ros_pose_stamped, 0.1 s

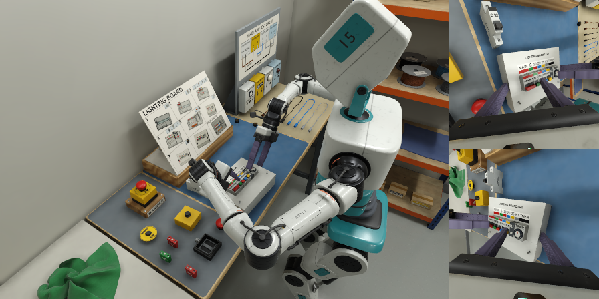R 387 42 84, 12 54 -83, -19 -81 -56, 90. L 425 208 84, -13 -55 -83, -19 -81 56, 90. Base. Camera 111 895 926, 33 -69 -65, -91 -42 -2
right_pose: {position: {x: 0.3869, y: 0.0419, z: 0.0835}, orientation: {x: -0.950, y: 0.109, z: -0.032, w: 0.290}}
right_gripper: {position: 0.0900}
left_pose: {position: {x: 0.4252, y: 0.2083, z: 0.0842}, orientation: {x: 0.950, y: -0.108, z: -0.034, w: 0.292}}
left_gripper: {position: 0.0899}
base: {forward: 0.0000, left: 0.0000, turn_left: 0.000}

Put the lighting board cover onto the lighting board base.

right_pose: {position: {x: 0.3858, y: 0.0346, z: 0.0844}, orientation: {x: -0.948, y: 0.109, z: -0.034, w: 0.298}}
right_gripper: {position: 0.0897}
left_pose: {position: {x: 0.4259, y: 0.2143, z: 0.0851}, orientation: {x: 0.947, y: -0.109, z: -0.035, w: 0.301}}
left_gripper: {position: 0.0896}
